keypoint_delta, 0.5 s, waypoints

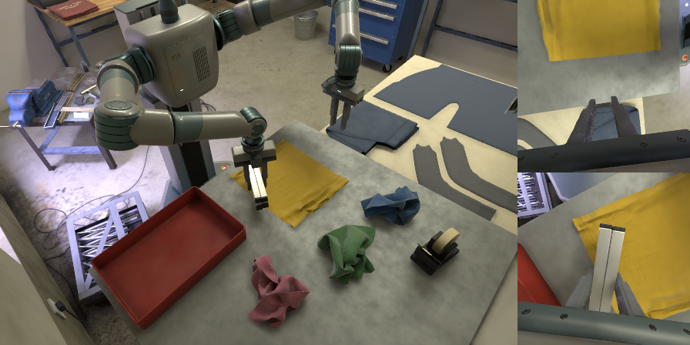R -50 834 721, 0 100 -1, 98 0 20, 41. L 247 769 937, 0 100 0, -71 0 71, 32. Base. Camera 887, -4 73 68, 100 5 0

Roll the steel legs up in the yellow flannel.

R527499514539501516461501489 L500500500 B500500500
